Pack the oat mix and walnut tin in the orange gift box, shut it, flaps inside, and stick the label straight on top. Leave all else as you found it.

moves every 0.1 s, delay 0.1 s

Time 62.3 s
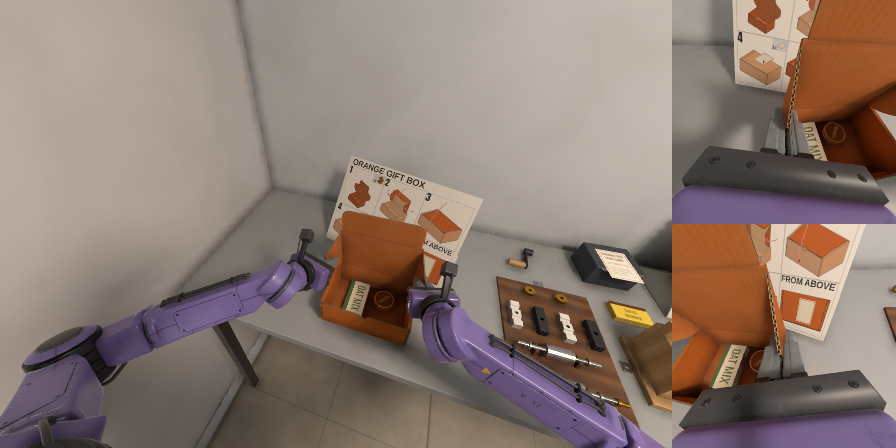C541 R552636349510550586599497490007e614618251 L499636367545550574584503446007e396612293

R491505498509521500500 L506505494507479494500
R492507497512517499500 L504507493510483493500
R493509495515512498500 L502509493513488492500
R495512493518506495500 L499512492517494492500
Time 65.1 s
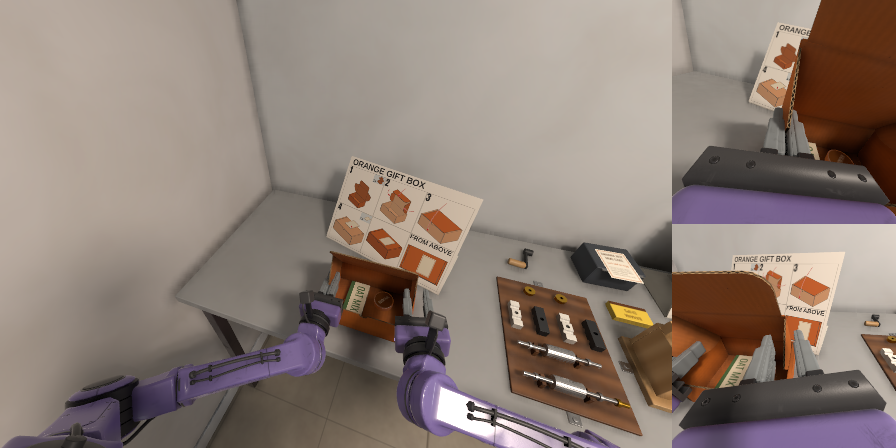C541 R546626335515519597598484489029e613620249 L500644361529503596596497471007e405631281

R530476499487485490504
R528477500487485491500
R523477502487484491503
R515476503486484491500
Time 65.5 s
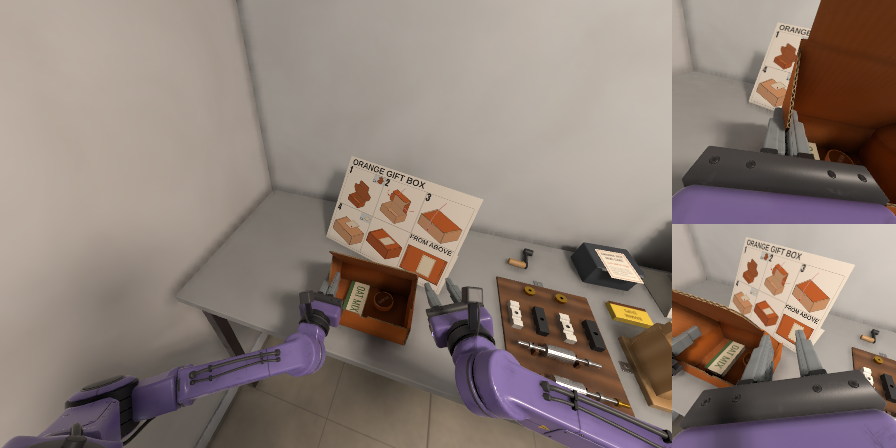C541 R556618334500533594595472510036e627603240 L500644361529503596596497471007e405631281

R507474505486484491503
R498474506486484491500
R491474508487484491503
R484476510487484491500
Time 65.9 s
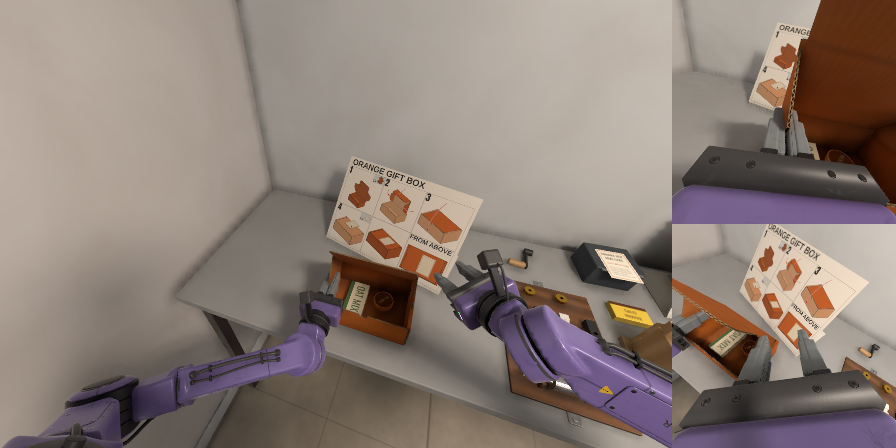C541 R557607336485551585586464537042e631589239 L500644361529503596596497471007e405632281

R480478512487484491507e489490535
R476482514486484491500e485490541
R473488516486484491511
R469493519487485491500
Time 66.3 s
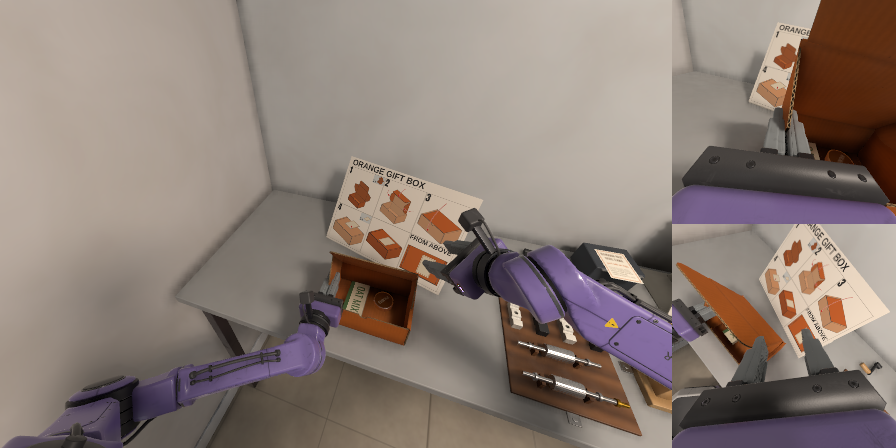C541 R551601340478564573574462556060e628587248 L500644361529503596596497471007e405632281

R466499521487485490511
R464503523487485490500
R462506524487484490512
R462506525487484491500
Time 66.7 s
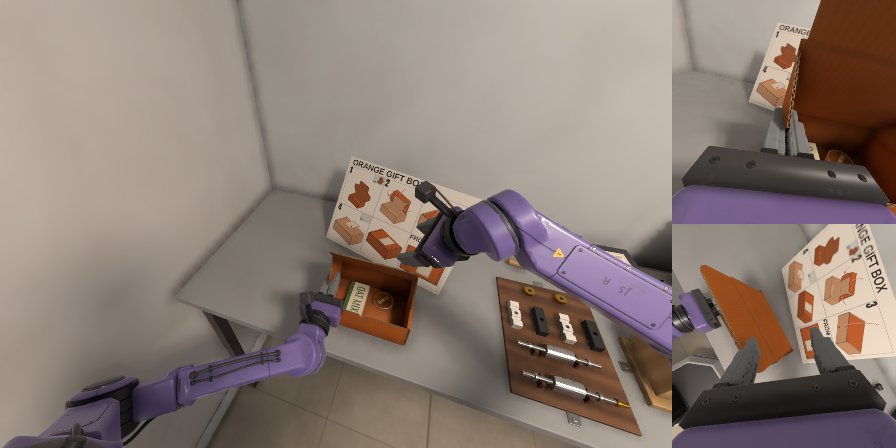C541 R538601348474578557557465574083e618581265 L500644361529503596596497471007e405632280

R462506524488484491511
R463507523488485492500
R466509518489487493500
R473514507490492496500
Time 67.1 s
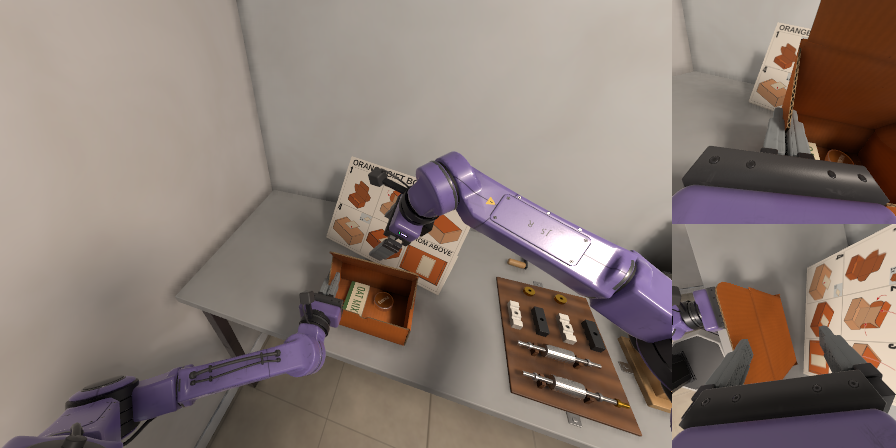C541 R525603356474589538537473589094e603575280 L500644361529503596596497471007e405632280

R480519497491496500500
R486523491489499503500
R489526491487500505500e488517507
R488529491485500505500
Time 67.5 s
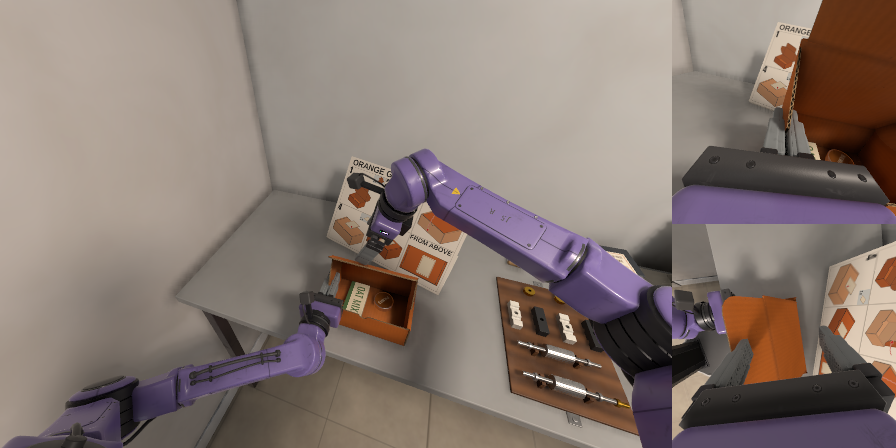C541 R518609356472593524532485594094e593574285 L500644361529503596596497471007e405632281

R488531493485501505500
R490532495485501505500
R493532497486501506500
R497532499485501506500
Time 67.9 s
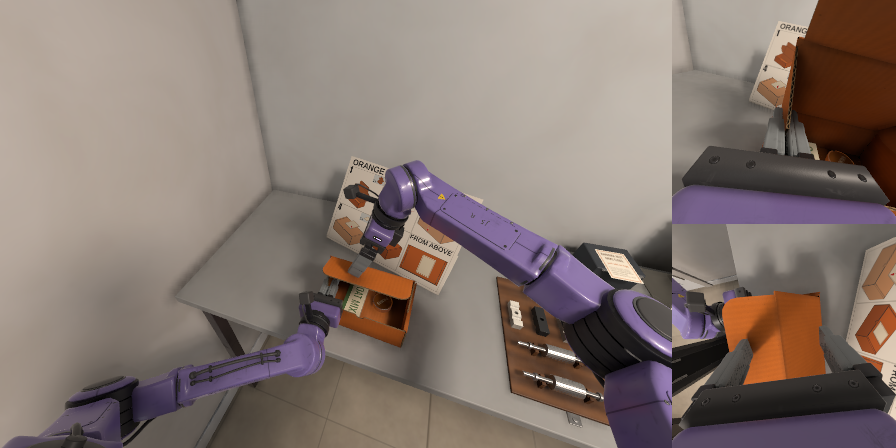C542 R514619353466594505532506594094e588579287 L500645361529503596596497471007e405632280

R499531502485501506500
R501531506485501505500
R502530510486501505500
R503529512486501505500
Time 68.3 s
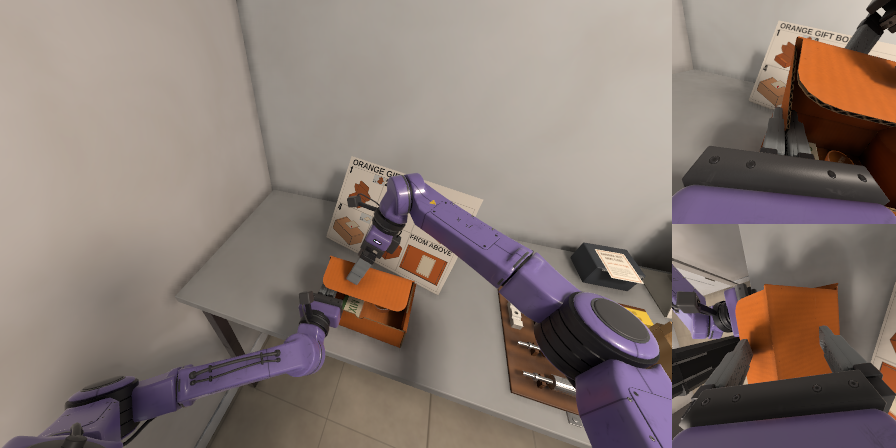C541 R514630354459590484531530590094e578585290 L500645361529504596596496471007e405632280

R504524512488501505500
R503516508493501503500
hold
hold
